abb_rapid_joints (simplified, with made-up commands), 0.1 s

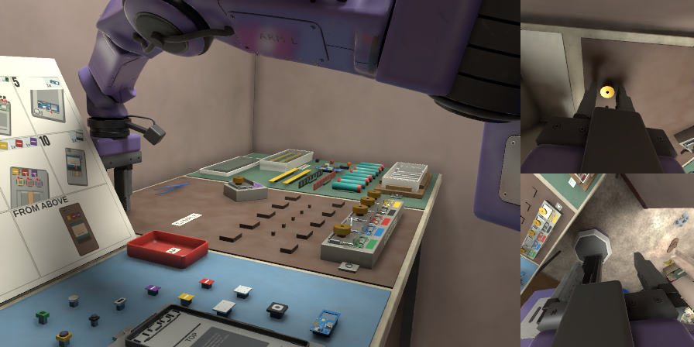R joints 151 68 69 122 1 -139 110, 338 -257 308, 0 0 -100, 0 -100 0, 94. L joints 105 39 45 53 -34 -84 57, 630 413 19, 1 0 -100, 48 -88 1, 36. Torso joints 687. Base. Camera -158 587 252, 84 -50 -21, -50 -86 3
T_ROB_R: MoveAbsJ [150.6,67.7,69.3,121.9,1.4,-139.0,109.6], v10, fine, tool0;
T_ROB_R: g_MoveTo 94.0;
T_ROB_L: MoveAbsJ [105.1,38.8,45.4,53.0,-33.7,-83.8,57.1], v10, fine, tool0;
T_ROB_L: g_MoveTo 36.3;
Set_torso [687.2];
Set_base [0.0,0.0,0.0];

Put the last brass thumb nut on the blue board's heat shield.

T_ROB_L: g_MoveTo 12.3;
